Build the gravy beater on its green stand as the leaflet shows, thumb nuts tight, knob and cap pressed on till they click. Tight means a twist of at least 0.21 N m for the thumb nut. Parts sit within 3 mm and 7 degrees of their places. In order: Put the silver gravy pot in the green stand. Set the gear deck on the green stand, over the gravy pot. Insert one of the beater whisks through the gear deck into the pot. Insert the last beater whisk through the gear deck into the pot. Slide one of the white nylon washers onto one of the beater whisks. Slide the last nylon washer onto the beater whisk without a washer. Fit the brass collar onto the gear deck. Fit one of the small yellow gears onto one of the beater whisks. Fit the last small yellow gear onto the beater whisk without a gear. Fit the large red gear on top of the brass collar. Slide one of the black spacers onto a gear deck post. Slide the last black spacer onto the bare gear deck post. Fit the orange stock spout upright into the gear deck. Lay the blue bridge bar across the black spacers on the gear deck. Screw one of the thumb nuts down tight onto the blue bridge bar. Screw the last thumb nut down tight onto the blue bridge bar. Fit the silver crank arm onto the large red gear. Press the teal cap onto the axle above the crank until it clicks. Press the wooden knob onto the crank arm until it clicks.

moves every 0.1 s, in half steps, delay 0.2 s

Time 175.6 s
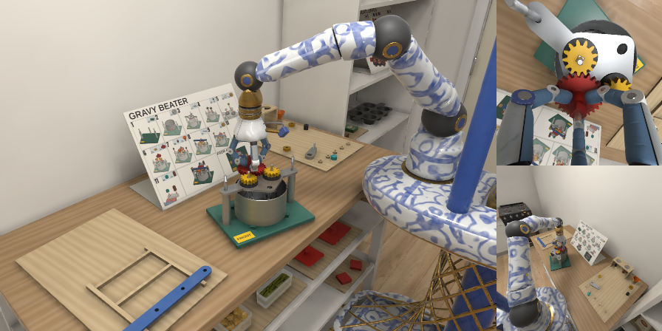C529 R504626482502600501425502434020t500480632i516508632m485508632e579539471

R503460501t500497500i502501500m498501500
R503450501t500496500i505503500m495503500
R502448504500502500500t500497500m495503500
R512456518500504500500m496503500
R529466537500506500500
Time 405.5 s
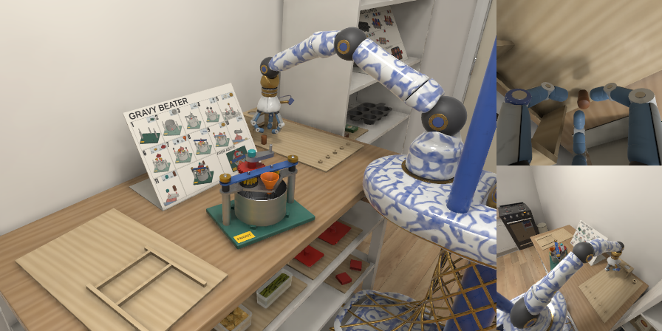C529 R518648592500600500477500403037t500473633i523513633m477513633e578556545

hold
hold
hold
hold
hold
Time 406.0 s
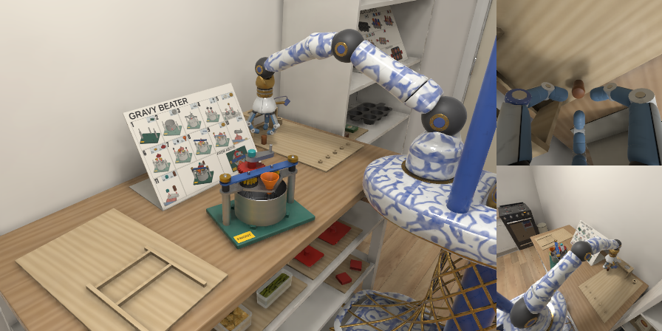C529 R517648591500600500475500403037t500473633i523513633m477513633e576557542

R503514501
R504528503
R501534502
R498534501
R500530500
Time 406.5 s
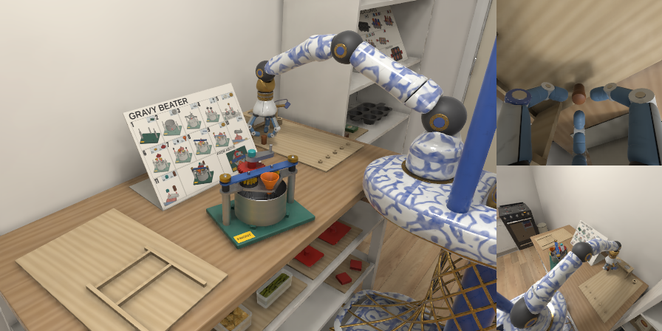C529 R518652592500600500475500403037t500473633i523513633m477513633e575558543

R500524500
R500514500
hold
hold
hold
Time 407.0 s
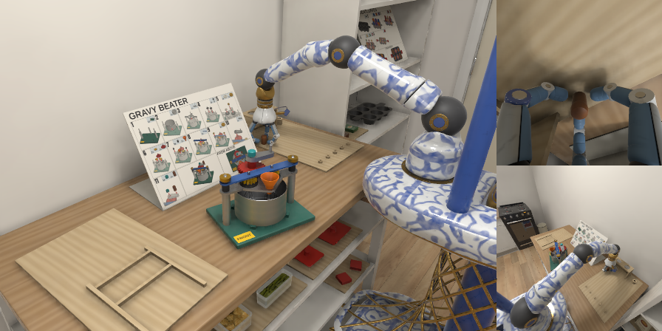C529 R518659592500600500475500403037t500473633i523513633m477513633e574562544

Rt500505500i495498500m504498500
hold
Rt500504500i495498500m504498500
Rt500503500i495497500m504497500
Rt500503500i495497500m504497500
Rt500503500i495497500m504497500
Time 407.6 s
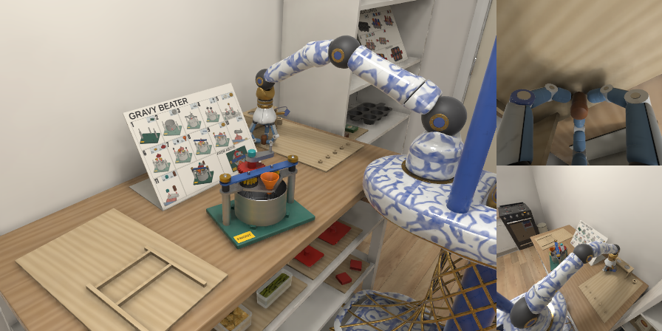C529 R518659592500600500475500403027t500478633i518511633m481511633e574561544

Rt500504500i495497500m505498500
Rt500504500i495497500m505498500
Rt500502498i496498497m504498497
Rt500507494i489493490m511493491
Rt500513490i482490483m518490484
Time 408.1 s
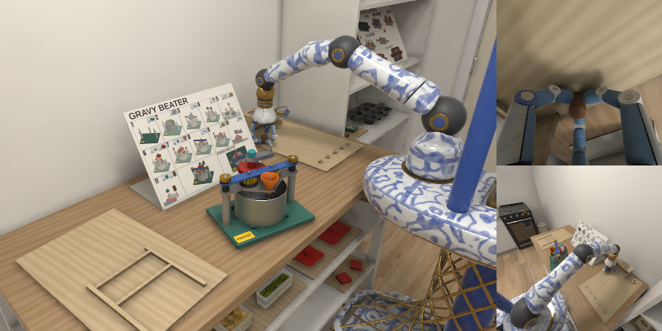C529 R518659592500600500475500403017t500482633i513508634m486508634e574561544

Rt500514491i481489484m519489484
hold
hold
R500478500
R501458497
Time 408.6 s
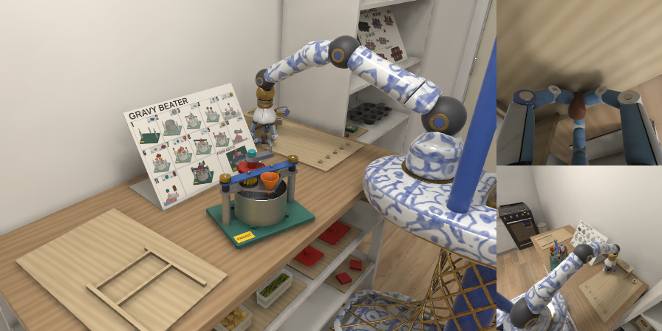C529 R518659592500600500475500403016t500482632i512507632m486508632e574561544

R509446484500496500500
R515442465500492500500
R525444439500486500500
R534450419499482498500
R535456409499480498500
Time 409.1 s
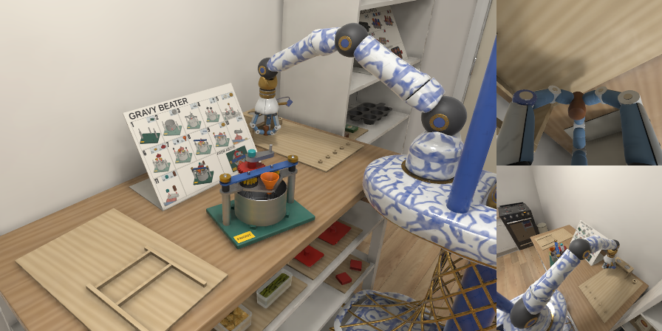C529 R520646586500600501480501402016t500482632i512507632m486508632e577552541

R532458406499480498500
R525460405499480498500
R517458400497478499500
R508458400497478499500
R500460402499478498500
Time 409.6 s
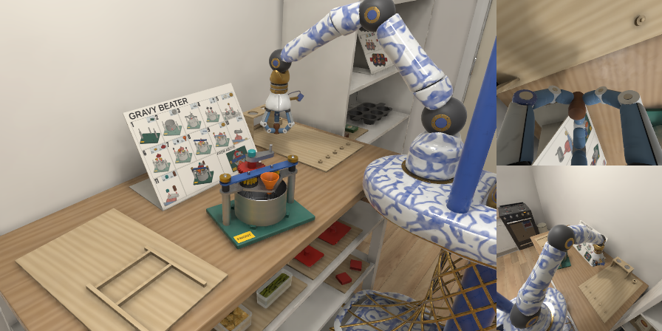C529 R528634561499600501499501400016t500482632i512507632m486508632e588532527

R494458399499478498500
R491458401499480498500e517480455
R487460403499480498500e512486458
R483460403497478499500
R481460404497480499500
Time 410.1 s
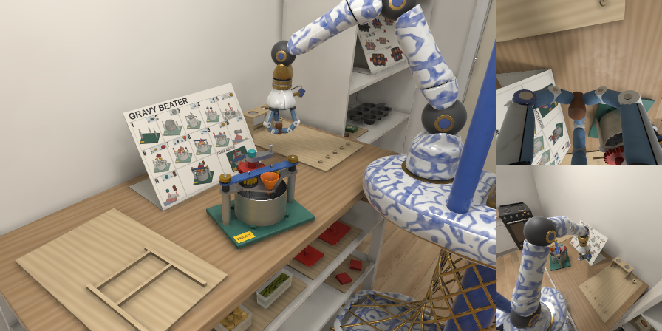C529 R527623533499600501519501402016t500482632i512507632m486508632e596523513

R481460404499480498500
R477460401499478498500
R478462403497480499500
R480466407498480501500
R482470415500482500500
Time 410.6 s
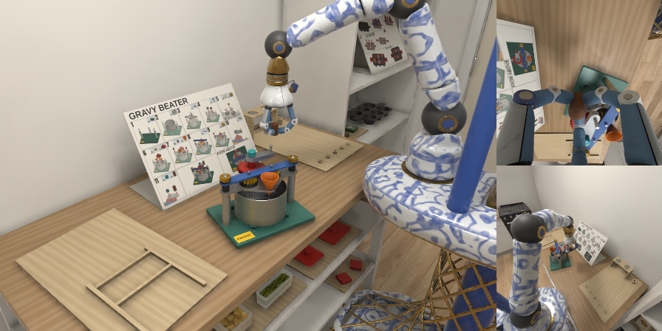C529 R521612506500600500539500408016t500482632i512507632m486508632e598521505

R485484438500488500500m518488484
R489498463498492501500
R495502482
R498500492
hold
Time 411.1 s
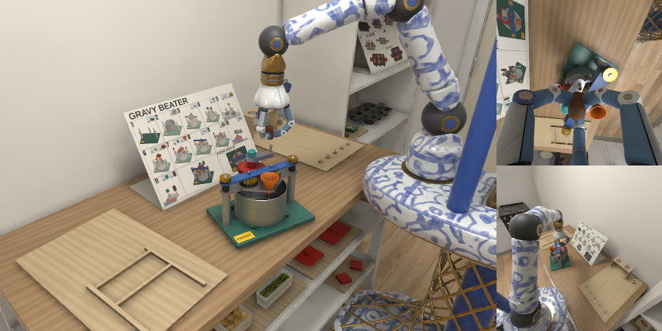C529 R517607489500600500550500413016t500482632i512507632m486508632e595522500

hold
R501500502500498500500
hold
hold
hold
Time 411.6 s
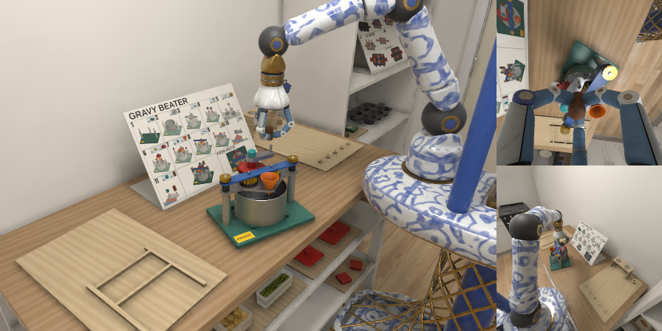C529 R517607489500600500550500414016t500482632i512507632m486507632e595522500

hold
R504504503497500504500
R508510507497502506500
R511512508496500509500
R510514506496500509500
R506510506497500506500
R501508502
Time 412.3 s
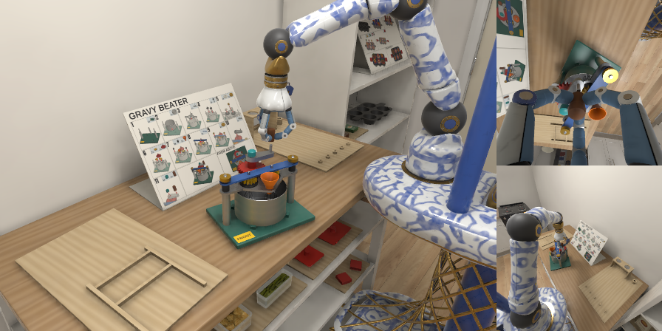C529 R518609489495600498550500414016t500482632i512507632m486507632e598521501

R500506500
R500506500
R500506500
R500506500
R500508500
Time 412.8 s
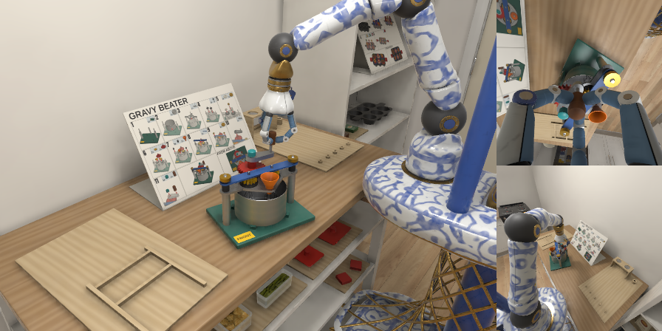C529 R519612490493600496550500414016t500482632i512507632m486507632e599520501

R500508500
Ri483489485
hold
R500500500
hold
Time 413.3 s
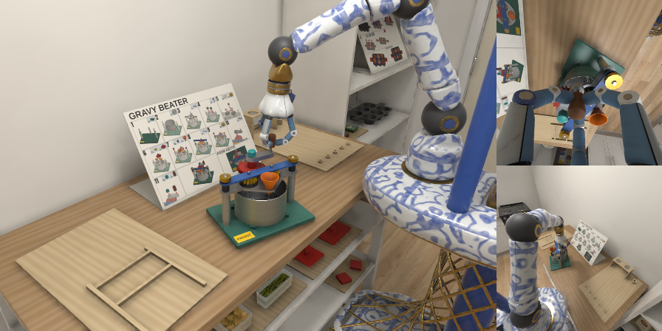C529 R518613490493600496550500414016t500482632i512507632m486507632e598520501

R500502500
R500512500
R499522498
R499520498
R500512500
R500510500
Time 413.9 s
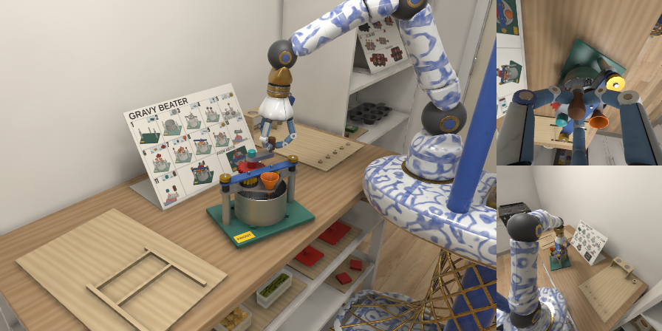C529 R518616490493600496550500414016t500482632i512507632m486507632e597521501

R500512500
R500514500
R500516500
R500516500
R500516500t500514491i482489484m519490485
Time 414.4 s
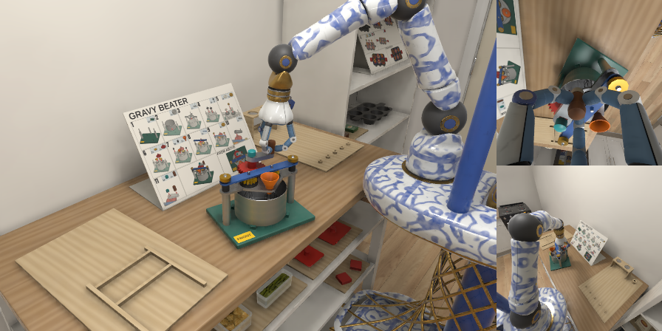C529 R518618490492600496550501414016t500482632i512507632m486507632e596521501

hold
hold
R500508500
R500498500501500497500
R500492500502500492500
R497488499505500488500
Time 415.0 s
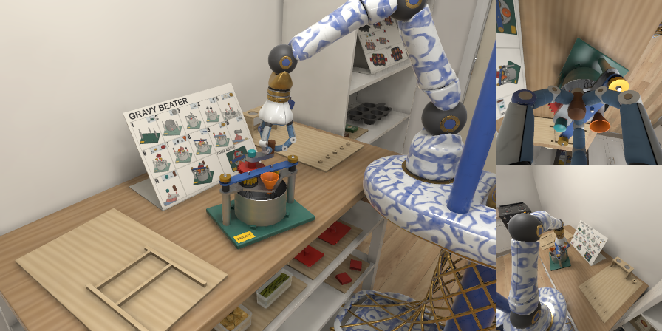C529 R518618490492600496550501414016t500482632i512507632m486507632e596521501

R497484499507500487500
R497484499508500489500
R499490498507500492500
hold
hold
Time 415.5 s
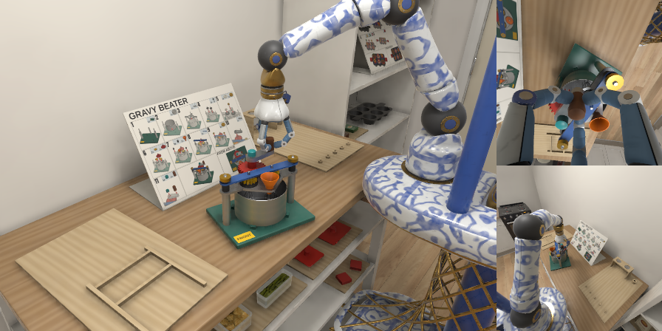C529 R518615490502600502550501414016t500482632i512507632m486508632e592524500

R503502501496502505500
R504508500494504510500
R504506500497504506500
hold
hold
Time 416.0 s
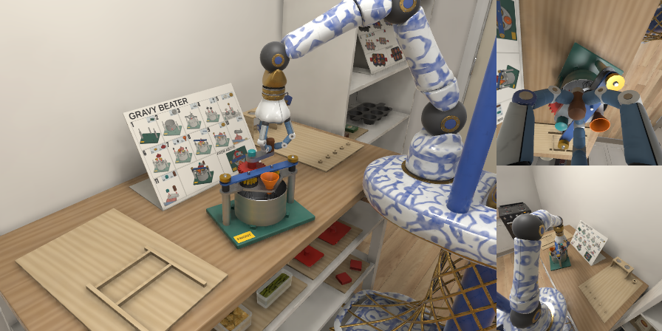C529 R518616489499600500549501413016t500482632i512507632m487508632e593523500

R503502501t500511493i485492488m515491488
Rt500504498i494497497m505497497
R500500500t500499500i501500500m500500501
R500496500i501501500m499501500
R500480500t500498500i502501500m498501500
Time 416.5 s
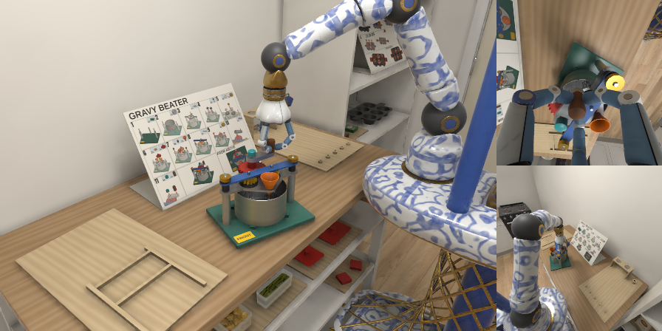C529 R518617489499600500548500412016t500482632i512507632m486508632e593523500

R500462500t500498499i502501499m498501499
R503450501t500494500i506503500m495503499
R503444501t500488500i511506500m490506499
R502434499t500487504i514508504m486508503
R504428495t500487509i516509510m485509510
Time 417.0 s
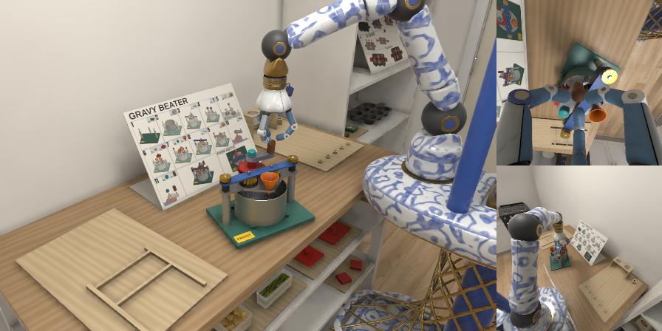C529 R518608489499600500548501412027t500476632i517510632m482510632e596522500

R522436482t500488513i511507511m490506511
R540450465t500493508i508505508m493504508
R555470450m497502504
R563486444t500498502
R564494446499500498500t500499500
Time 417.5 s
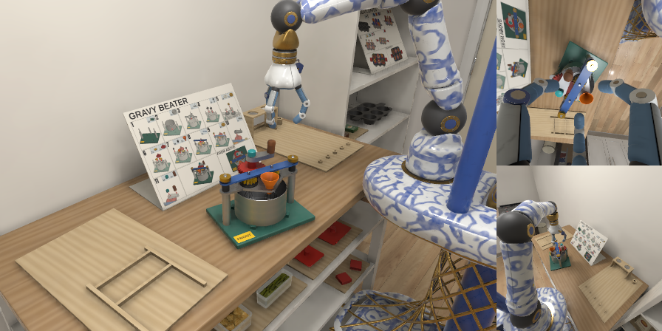C529 R525592484499600500548501412068t500458645i536521644m464521644e603518499

R559498449
R543500461
R529500473
R516500487
R505500497501500497500
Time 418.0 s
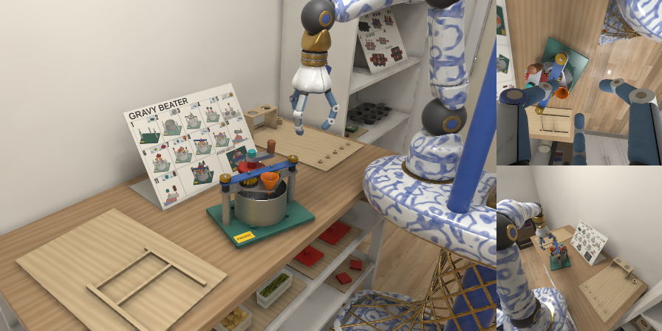C529 R539591470499600500548501412070t500457646i537521645m463522645e616514496

hold
hold
hold
hold
hold
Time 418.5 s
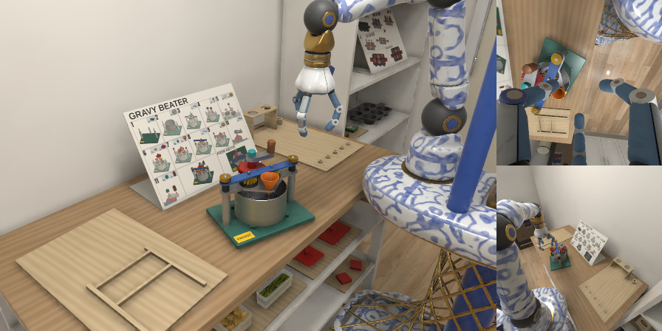C529 R541591469500600500548500412070t500457646i537521645m463522645e617514495

hold
hold
hold
hold
hold
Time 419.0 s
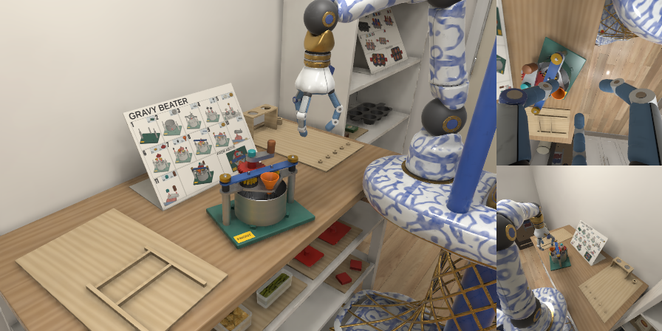C529 R541591470500600500548500412070t500457646i537521645m463522645e617514495

done
